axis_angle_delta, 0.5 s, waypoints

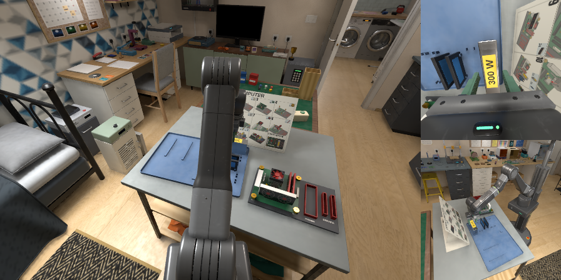R 682 -147 107, 0 0 -100, 95 -32 0, 52. Base. Camera -82 -3 744, 76 -2 -65, -3 -100 0

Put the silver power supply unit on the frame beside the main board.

position: -0.1 0.0 -4.3; rotation: -0.43 -0.11 0.90 1.0
base: 0.0 0.0 0.0
